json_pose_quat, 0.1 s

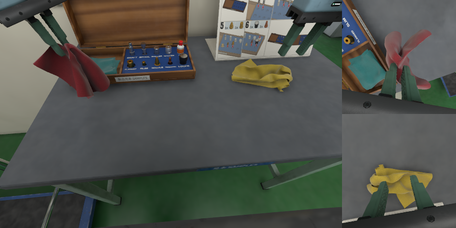R 572 -352 152, 0 -1 -100, 0 100 -1, 40. L 560 217 185, 8 -7 -99, -76 64 -11, 10. Base. Head -4 53. Camera 231 -5 353, 60 -4 -80, -7 -100 0
{"right": {"position": [0.572, -0.352, 0.152], "rotation": [0.002, -0.002, -1.000, 0.005], "gripper": 0.040}, "left": {"position": [0.560, 0.217, 0.185], "rotation": [0.024, -0.422, 0.905, -0.049], "gripper": 0.010}, "base": [0.000, 0.000, 0.000], "head": [-0.069, 0.926]}

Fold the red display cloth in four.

{"right": {"position": [0.572, -0.352, 0.151]}, "left": {"position": [0.565, 0.216, 0.193], "rotation": [0.028, -0.461, 0.885, -0.054], "gripper": 0.006}}
